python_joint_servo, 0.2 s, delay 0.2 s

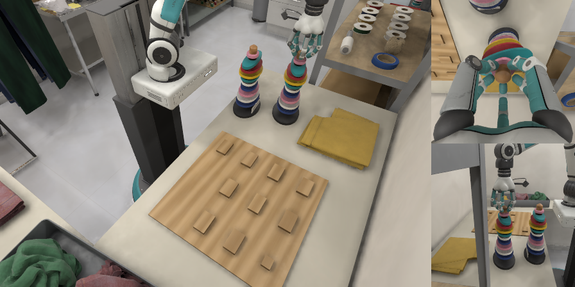R joints -37 17 95 0 68 0, 482 322 317, 0 0 -100, 79 61 0, 37, tips 0 -26 146, 25 -8 147, 16 22 147, -15 21 146, -25 -8 147. Torso joints 690. Base. Camera 719 -626 842, -37 54 -76, 83 56 0
arm.servo_j([-0.650, 0.294, 1.658, 0.001, 1.192, -0.006])
arm.gripper.move(0.037)
arm.move_thumb(0.000, -0.026, 0.146)
arm.move_index(0.025, -0.008, 0.147)
arm.move_middle(0.016, 0.022, 0.147)
arm.move_ring(-0.015, 0.021, 0.146)
arm.move_little(-0.025, -0.008, 0.147)
torso.move(0.690)
base.move(0.000, 0.000, 0.000)

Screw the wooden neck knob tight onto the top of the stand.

arm.servo_j([-0.652, 0.294, 1.658, -0.002, 1.192, -0.840])
arm.move_index(0.026, -0.008, 0.147)
arm.move_little(-0.025, -0.008, 0.146)
